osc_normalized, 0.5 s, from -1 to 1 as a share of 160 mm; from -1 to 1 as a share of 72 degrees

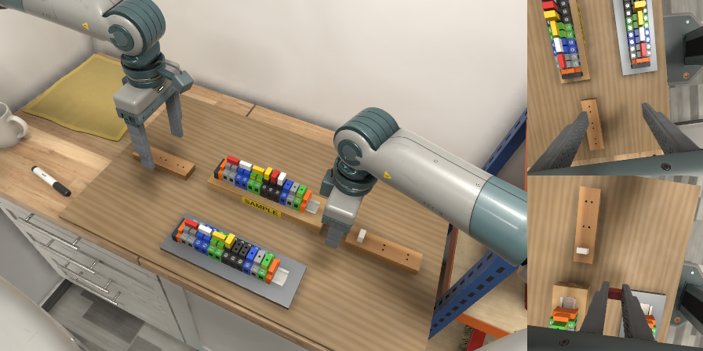R 521 -214 126, 1 -1 -100, -100 -7 -1, 21. L 492 164 192, -1 1 -100, -100 -7 1, 90. Base. Camera 120 -258 748, 57 29 -77, 49 -87 4

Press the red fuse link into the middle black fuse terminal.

[-0.422, 0.715, 0.093, 0.000, 0.000, 0.000, 1.00, 0.001, 0.005, -0.001, 0.000, 0.000, 0.000, -0.40, 0.000, 0.000, 0.000]
